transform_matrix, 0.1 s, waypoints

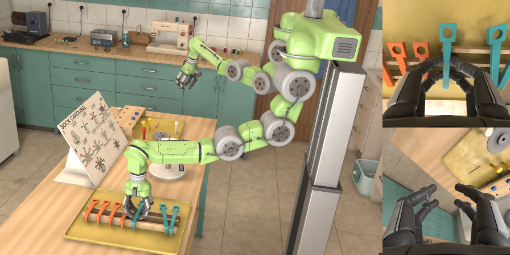R 558 -592 1087, 22 -16 -96, 63 78 1, 34, tips 18 -25 146, 18 24 146, -18 25 146, -18 -24 147. L 563 319 902, 0 0 -100, -100 0 0, 7, tips 18 12 145, 18 -11 145, -18 -12 146, -18 11 146. Base. Camera 248 1449 1809, 11 -90 -43, -99 -16 7
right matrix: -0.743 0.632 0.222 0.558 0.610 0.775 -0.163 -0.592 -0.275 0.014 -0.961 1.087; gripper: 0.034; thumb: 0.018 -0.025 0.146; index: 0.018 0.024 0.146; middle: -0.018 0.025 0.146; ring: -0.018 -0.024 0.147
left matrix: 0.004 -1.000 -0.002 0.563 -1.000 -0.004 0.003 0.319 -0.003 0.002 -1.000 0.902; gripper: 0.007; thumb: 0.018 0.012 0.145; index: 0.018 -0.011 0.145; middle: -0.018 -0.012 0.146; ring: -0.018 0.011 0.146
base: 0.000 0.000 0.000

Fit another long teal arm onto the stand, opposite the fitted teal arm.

right matrix: -0.748 0.626 0.219 0.557 0.606 0.779 -0.160 -0.591 -0.271 0.013 -0.962 1.087; index: 0.018 0.025 0.146; ring: -0.018 -0.025 0.147
left matrix: 0.008 -1.000 -0.003 0.564 -1.000 -0.008 -0.003 0.318 0.003 0.003 -1.000 0.937; gripper: 0.000; thumb: 0.018 -0.017 0.127; index: 0.018 0.030 0.116; middle: -0.018 0.030 0.116; ring: -0.018 -0.030 0.115
